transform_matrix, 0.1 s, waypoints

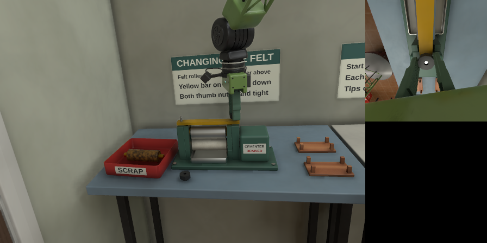R 917 66 140, 0 0 -100, 95 -30 0, 30. Base. Camera 246 452 411, 90 -30 -33, -34 -93 -9
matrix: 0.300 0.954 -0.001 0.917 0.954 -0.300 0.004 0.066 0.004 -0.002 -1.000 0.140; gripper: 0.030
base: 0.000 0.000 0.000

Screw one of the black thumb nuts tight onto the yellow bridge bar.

matrix: 0.818 0.576 -0.005 0.918 0.576 -0.818 0.002 0.064 -0.003 -0.004 -1.000 0.141; gripper: 0.012
